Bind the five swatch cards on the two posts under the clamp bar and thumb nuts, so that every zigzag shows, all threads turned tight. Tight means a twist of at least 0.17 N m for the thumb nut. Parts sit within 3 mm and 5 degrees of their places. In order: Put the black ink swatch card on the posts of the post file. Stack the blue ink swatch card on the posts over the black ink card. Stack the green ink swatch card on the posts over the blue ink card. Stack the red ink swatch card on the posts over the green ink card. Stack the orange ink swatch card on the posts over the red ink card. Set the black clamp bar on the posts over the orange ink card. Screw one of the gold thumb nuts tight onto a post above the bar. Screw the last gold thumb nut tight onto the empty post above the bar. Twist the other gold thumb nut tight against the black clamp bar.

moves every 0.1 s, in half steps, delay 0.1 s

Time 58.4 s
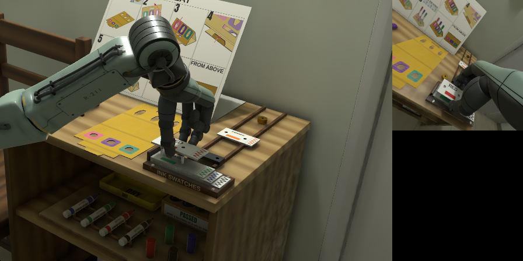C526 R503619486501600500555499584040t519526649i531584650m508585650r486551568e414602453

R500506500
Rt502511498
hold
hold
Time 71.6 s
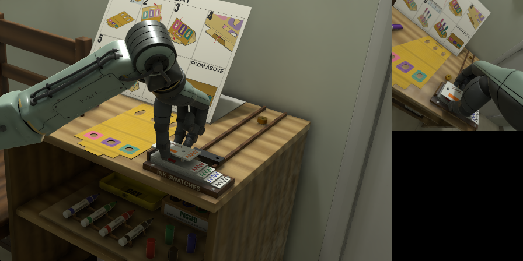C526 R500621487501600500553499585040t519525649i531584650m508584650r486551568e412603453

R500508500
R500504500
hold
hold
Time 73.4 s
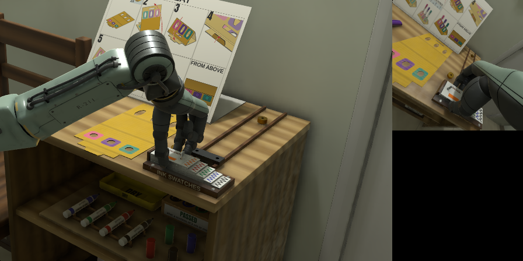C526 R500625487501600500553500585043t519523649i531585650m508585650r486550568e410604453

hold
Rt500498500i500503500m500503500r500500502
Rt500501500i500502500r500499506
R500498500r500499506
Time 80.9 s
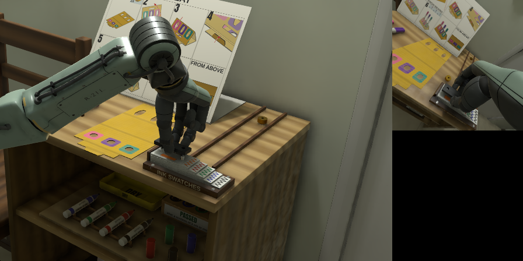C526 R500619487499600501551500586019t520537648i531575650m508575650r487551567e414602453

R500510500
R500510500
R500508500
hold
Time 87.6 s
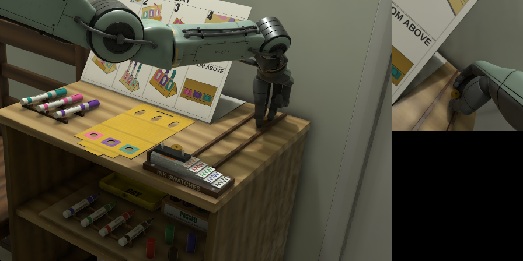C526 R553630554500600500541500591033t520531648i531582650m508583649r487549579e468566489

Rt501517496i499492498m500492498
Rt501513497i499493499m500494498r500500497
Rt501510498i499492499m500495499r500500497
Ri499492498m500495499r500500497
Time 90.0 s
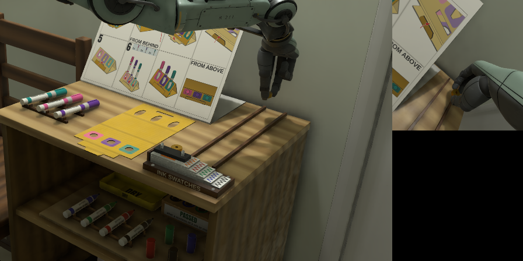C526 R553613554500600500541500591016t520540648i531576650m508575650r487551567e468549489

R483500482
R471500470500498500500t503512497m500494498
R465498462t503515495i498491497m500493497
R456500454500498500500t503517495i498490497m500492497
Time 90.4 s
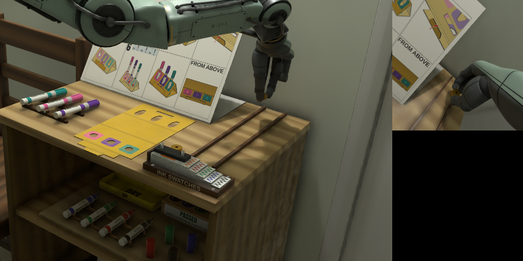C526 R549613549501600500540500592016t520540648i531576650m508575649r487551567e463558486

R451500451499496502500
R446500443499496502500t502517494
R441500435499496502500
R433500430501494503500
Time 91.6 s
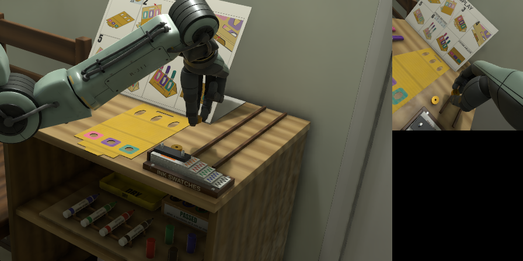C526 R508612506502600500531499595016t521540648i531576650m508574649r487551567e430596461

R440502437498494503500
R449504445
R463508458501496503500
R475512473
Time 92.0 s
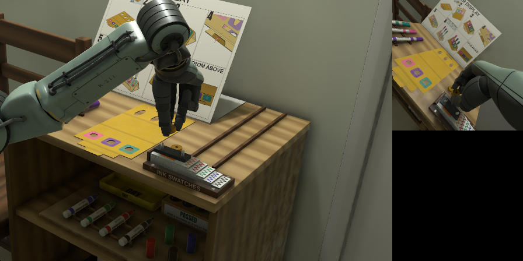C526 R496613493501600500529500596016t521540648i531576650m508574649r487551567e420601455

R489514488
R498514496
hold
hold
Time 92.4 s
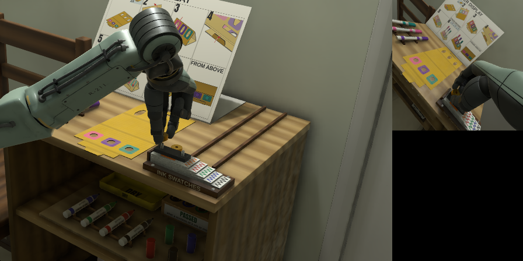C526 R494616490500600500528500596016t521540648i531576650m508574649r487551567e416602454

hold
R502500501
R503502499
R501508498
R501512498
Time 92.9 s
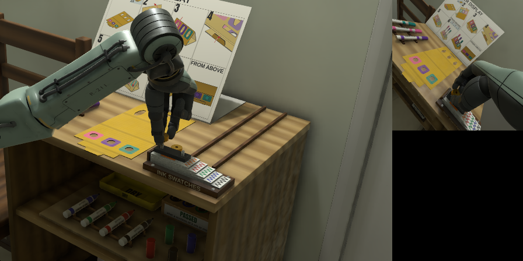C526 R494616490500600500528500596016t521540648i531576650m508574649r487551567e416602454

R500512500
R500510500500502500500
R500506500500516500500
R500502500500530500500
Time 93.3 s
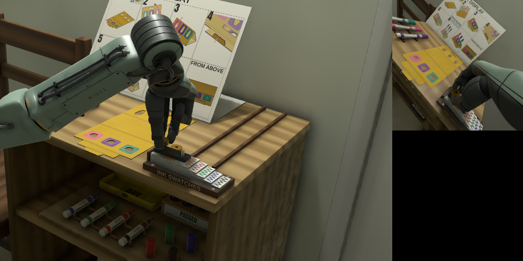C526 R494619490500600500528500596016t521540648i531576650m508574649r487551567e415602453

R499500502498536499500
R499500502498538499500
R500502500500540500500t502511497i499493498m500496498
R500502500500540500500t502513496m500495498
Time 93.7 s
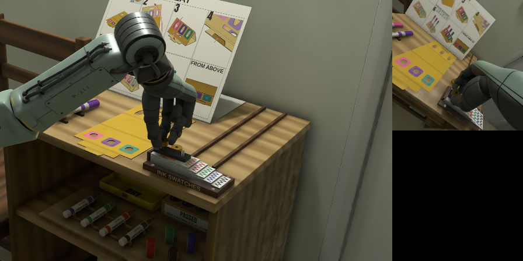C526 R494619490500600500552500586016t520540648i531575650m508574649r487551567e409604454

R499500502500538500500
R499500502500538500500t502514496i499492498
R500500500498538499500t502513496i499493498
R499500502498536499500t502512496
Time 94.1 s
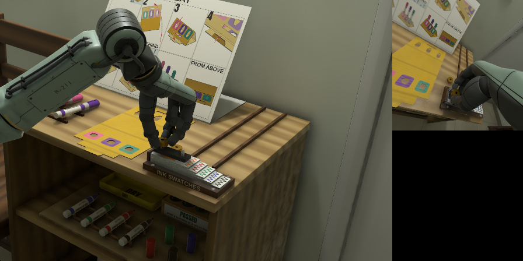C526 R494619490500600500575500566016t520540648i531575650m508574649r487551567e402606454

R499500502501522498500t502514496
Rt503513496i498494498
hold
hold
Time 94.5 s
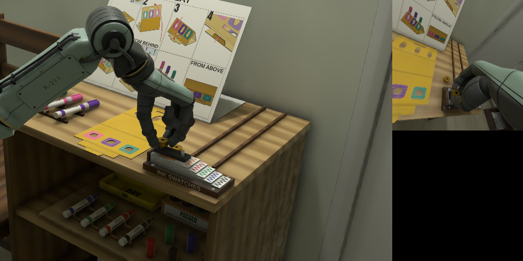C526 R494619490501600501585499553016t520540648i531575650m508574649r487551567e398606454

R502502501499486502500t501506498i500497499m500498499
R502502501499474502500t499500500i501500500m500500501
R503502502500468500500t499500500m500501500
R504502505500470500500t499500500i500501500
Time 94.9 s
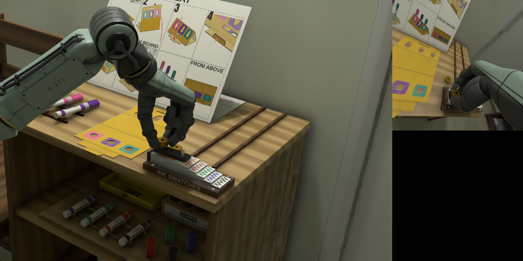C526 R494619490500600500579500561018t520538648i531575650m508574649r487551567e400606454

R511500512500482500500t500500499m500502500
R516500519t500501499i500502500m500502500
R510500525t500499499i500505500m500505500r500500501
R501502529t500502499i500506500m500506500r500498506
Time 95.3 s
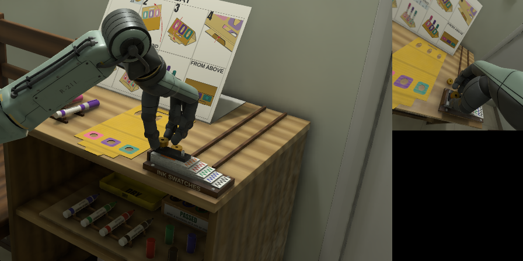C526 R495619492500600500570500572028t519529649i531576650m508576649r487551567e405605455

R502502532r500497508
R510502530t502509498r500497508
R520500522t500511498m500501500r500499506
R527500514t498511498r500500504
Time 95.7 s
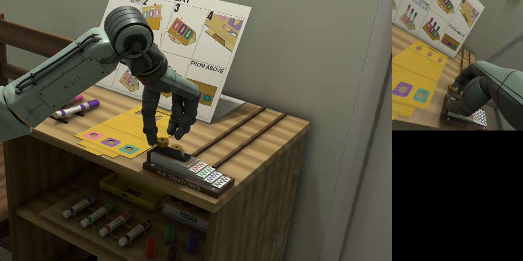C526 R496619498500600500570500572040t522523649i531582650m508582649r487548575e406605456

R529498502t496508499r500500503
R528498489r500500502
R522498480t494502500
R513500475t495498501
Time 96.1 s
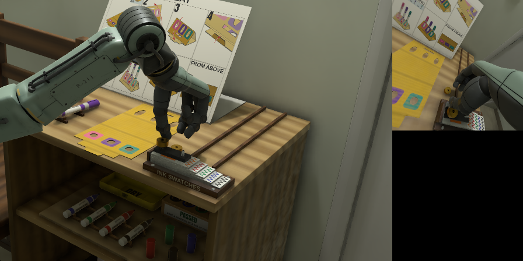C526 R501619499500600500570500572027t522536647i531582650m508582649r487548579e410604457

R502502473t497495501
R491502476t498494501
R483500482t500492501
R475500487t502490502
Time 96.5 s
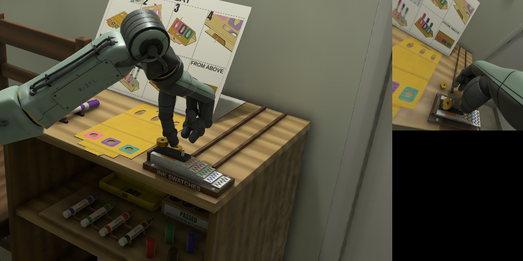C526 R502619494500600500570500571026t516538647i531582650m508582649r487548580e411604456

R472502497t504490502
R471502508t506492502
R476500520t508496501
R486500527t508500501
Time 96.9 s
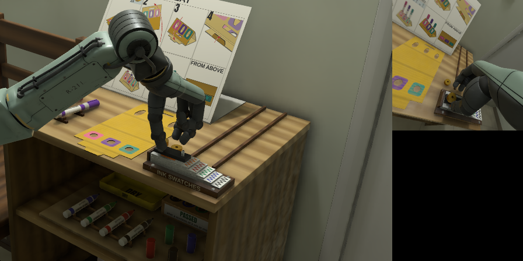C526 R497619492500600500570500572038t514525649i531582650m508582649r487548580e406605455

R498500529t507504500
R508500529t504507499
R517500522t501508499
R523498512t499509499
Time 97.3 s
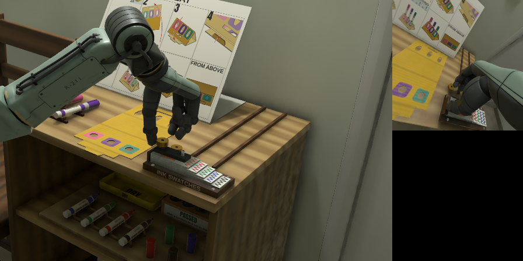C526 R496619498500600500570500572041t524523650i531582650m508582649r487548580e406605456

R528498501t497507499
R527500491t494505499
R522500480t492502499
R514500473t492499500
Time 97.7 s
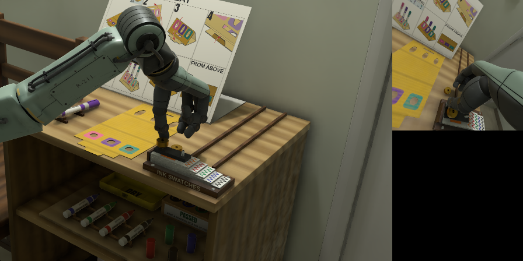C526 R501619500500600500570500571030t526533648i531582650m508582649r487548580e410604457

R502502473t493496501
R491502473t495493501
R480502478t496492501
R474502484t499489502
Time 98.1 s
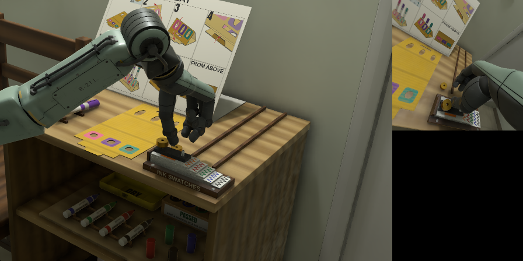C526 R502619494500600500570500571026t517538647i531582650m508582649r487548580e411604456

R472502497t502489502
R471502508t505491502
R475502517t508495501
R485500524t509500501
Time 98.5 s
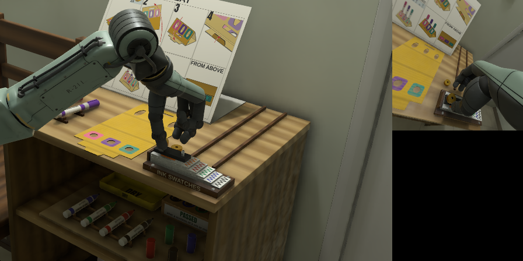C526 R497619493501600500570500571039t512525649i531582650m508582649r487548580e406605455

R497500528t508504500
R506502528t506508500
R517500522t503510499
R524498515t500511499
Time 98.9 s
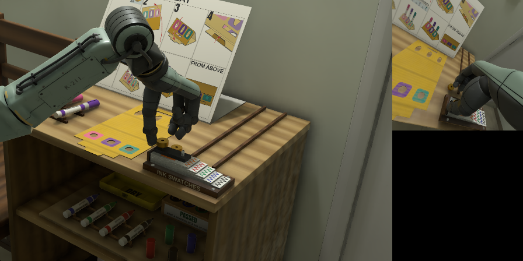C526 R496619498500600500570500571042t523521650i531582650m508582649r487548580e406605456

R527500502t497509498
R525500490t495506499
R522500480t493504499
R514500473t493500500
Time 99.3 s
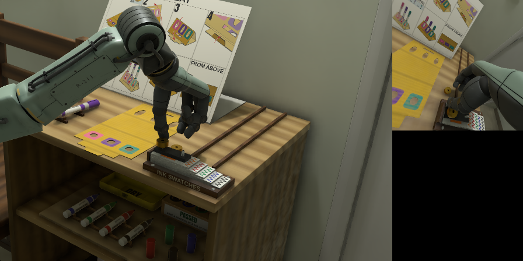C526 R501619499500600500570500571030t526533648i531582650m508582649r487548580e410604457

R501502472t494497500
R490502475t496494501
R481502481t497492501
R475502487t500490502
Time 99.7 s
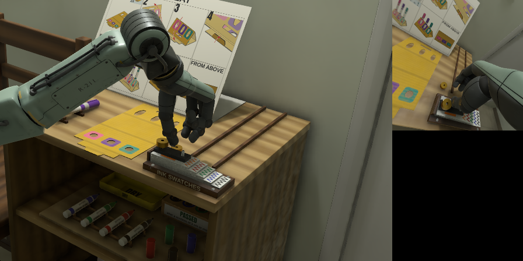C526 R502619494500600500570500571025t517538647i531582650m508582649r487548580e411604456

R472502497t502489502
R470500507t506490502
R474500519t508494501
R484500526t509499501
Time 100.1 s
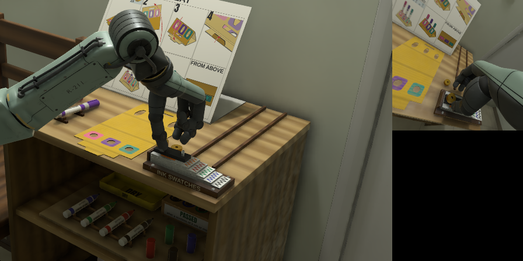C526 R497619493501600500570500571038t512526649i531582650m508582649r487548580e406605455

R497502528t508504500
R508500529t505507500
R517500522t502509499
R523500512t499509499
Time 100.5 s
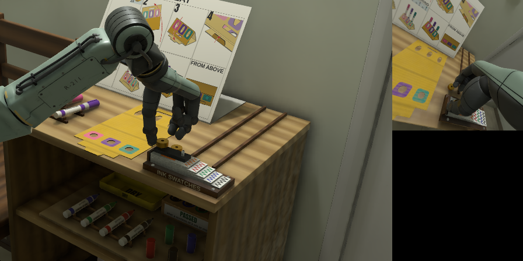C526 R496619498500600500570500571042t523522650i531582650m508582649r487548580e406605456

R528498501t497507499
R527498491t495505499
R522500480t493503499
R513500475t492500500
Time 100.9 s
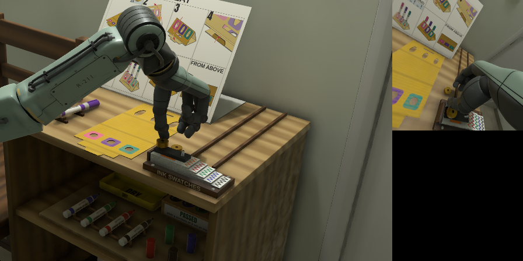C526 R501619499500600500570500571030t526533648i531582650m508582649r487548580e410604457

R501502472t493497501
R492502474t495494501
R492502483t497492501
Rt499490501
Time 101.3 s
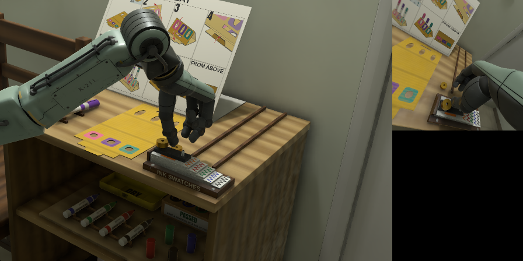C526 R502619494500600500570500571026t517537647i531582650m508582649r487548580e411604456

Rt501490502
Rt503493501
R497498501t504495501
R488498497t505497501
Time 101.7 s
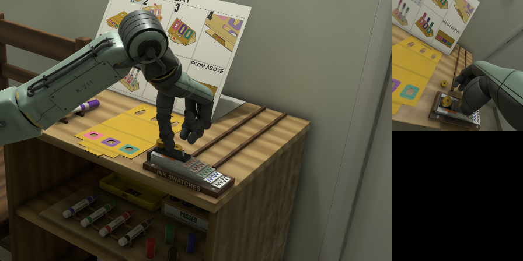C526 R502619493500600500570500571035t515528649i531582650m508582649r487548580e410604456

R478500494t506498501
R472500499t507499501
R471500508t508501500
R477500519t508503500
